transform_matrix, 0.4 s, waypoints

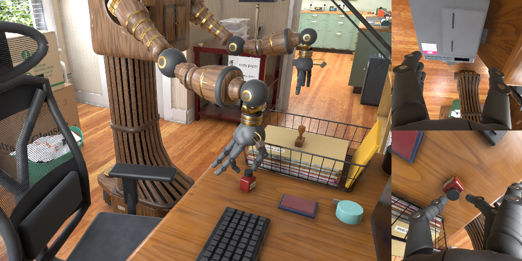R 672 -480 76, -2 -2 -100, -75 -66 3, 35, tips 0 -27 145, 23 98 133, 0 26 147, -23 96 135. L 699 237 138, 0 0 -100, 0 -100 0, 126, tips 0 76 145, 23 -74 147, 0 -74 147, -23 -74 147. Camera 906 -1274 572, -41 81 -42, 89 45 0
right matrix: 0.659 -0.751 -0.025 0.672 -0.752 -0.659 -0.019 -0.480 -0.002 0.032 -0.999 0.076; gripper: 0.035; thumb: 0.000 -0.027 0.145; index: 0.023 0.098 0.133; middle: 0.000 0.026 0.147; ring: -0.023 0.096 0.135
left matrix: 1.000 -0.001 -0.001 0.699 -0.001 -1.000 0.001 0.237 -0.001 -0.001 -1.000 0.138; gripper: 0.126; thumb: 0.000 0.076 0.145; index: 0.023 -0.074 0.147; middle: 0.000 -0.074 0.147; ring: -0.023 -0.074 0.147

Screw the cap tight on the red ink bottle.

right matrix: 0.775 -0.632 -0.022 0.675 -0.632 -0.774 -0.023 -0.480 -0.003 0.032 -0.999 0.086; gripper: 0.036; index: 0.023 0.103 0.129; ring: -0.023 0.100 0.131
left matrix: 1.000 0.000 0.000 0.699 0.000 -1.000 0.001 0.237 0.000 -0.001 -1.000 0.138
